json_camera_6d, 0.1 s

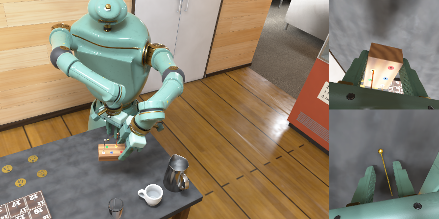R -217 99 1255, -12 78 62, -84 -41 36, 30. L -149 140 1032, -52 64 56, 21 73 -65, 49. Camera 893, 12 -78 -61
{"right": {"position": [-0.217, 0.099, 1.255], "rotation": [-0.533, 0.473, -0.702, -0.837, -0.413, 0.357], "gripper": 0.030}, "left": {"position": [-0.149, 0.140, 1.032], "rotation": [0.826, 0.223, 0.518, 0.209, 0.731, -0.649], "gripper": 0.049}}

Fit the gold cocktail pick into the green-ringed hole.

{"right": {"position": [-0.218, 0.103, 1.257], "rotation": [-0.536, 0.471, -0.700, -0.835, -0.416, 0.360], "gripper": 0.030}, "left": {"position": [-0.149, 0.140, 1.032], "rotation": [0.825, 0.224, 0.518, 0.209, 0.731, -0.649], "gripper": 0.040}}
